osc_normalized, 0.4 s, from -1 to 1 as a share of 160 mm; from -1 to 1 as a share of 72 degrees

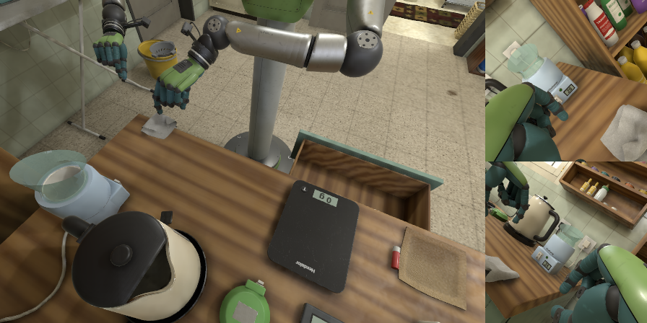R 456 -379 950, 58 33 -74, 65 36 67, 7, tips 15 31 124, 16 63 125, 6 44 74, -10 40 66, -21 39 60. L 541 -151 963, 30 -15 -94, -83 44 -33, 35, tips 15 -13 125, 15 -81 126, 6 -43 74, -10 -40 66, -21 -39 59. Camera 912 172 1388, -53 -16 -83, -33 94 2

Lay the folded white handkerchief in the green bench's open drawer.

[0.000, 0.000, 0.000, 0.000, 0.000, 0.000, 0.85, 0.000, 0.000, 0.000, 0.000, 0.000, 0.000, 0.000, 0.000, 0.000, 0.000, 0.000, 0.000, 0.000, 0.000, 0.000, -0.265, -0.054, -0.249, -0.132, -0.270, 0.020, 0.24, 0.000, 0.000, 0.000, 0.000, 0.000, 0.000, 0.000, 0.000, 0.000, 0.000, 0.000, 0.000, 0.000, 0.000, 0.000]
